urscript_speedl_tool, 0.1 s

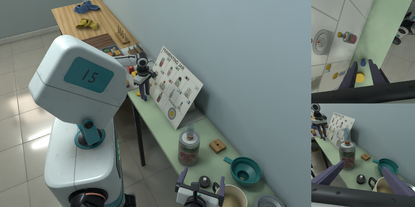R 148 846 469, 31 44 84, 94 0 -34, 128. L -104 993 1094, 0 100 0, -55 0 -83, 37. Base. Camera 1035, -3 70 72, 100 4 0

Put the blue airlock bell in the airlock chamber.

speedl(in_tool([0.000, 0.000, 0.000, 0.00, 0.00, 0.00]), a=5) # right
rq_move(1) # right
speedl(in_tool([0.003, -0.003, 0.001, 0.07, -0.05, 0.00]), a=5) # left
rq_move(255) # left
set_base([0.000, 0.000, 0.00])
